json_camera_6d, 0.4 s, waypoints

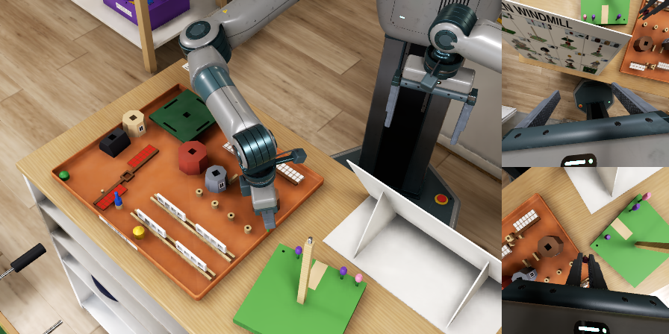R 42 118 1384, 13 61 78, 10 78 -62, 14. L 360 -82 1298, 0 64 77, -93 -28 23, 128. Base. Camera 2042, 1 -64 -77
{"right": {"position": [0.042, 0.118, 1.384], "rotation": [0.986, -0.160, -0.043, 0.100, 0.778, -0.620], "gripper": 0.014}, "left": {"position": [0.360, -0.082, 1.298], "rotation": [-0.364, 0.713, -0.600, -0.931, -0.281, 0.231], "gripper": 0.128}, "base": [0.000, 0.000, 0.000]}

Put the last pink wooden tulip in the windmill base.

{"right": {"position": [0.077, 0.152, 1.379], "rotation": [0.990, -0.101, -0.093, 0.021, 0.782, -0.623], "gripper": 0.000}, "left": {"position": [0.360, -0.082, 1.298], "rotation": [-0.364, 0.712, -0.601, -0.931, -0.281, 0.231], "gripper": 0.128}, "base": [0.000, 0.000, 0.000]}
